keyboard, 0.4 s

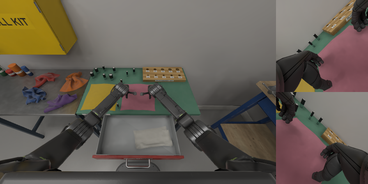R 89 643 477, 0 100 3, 1 -3 100, 53, tips 13 7 104, 18 72 105, 3 72 105, -11 72 102, -23 74 92. L -83 643 483, 0 100 3, -1 3 -100, 53, tips 13 -6 104, 18 -72 106, 3 -72 105, -11 -72 102, -23 -74 92. Base. Head 0 52. Camera 1496, 0 79 61, 100 0 0

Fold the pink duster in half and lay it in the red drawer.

R> f15 L> f15 s1 x1
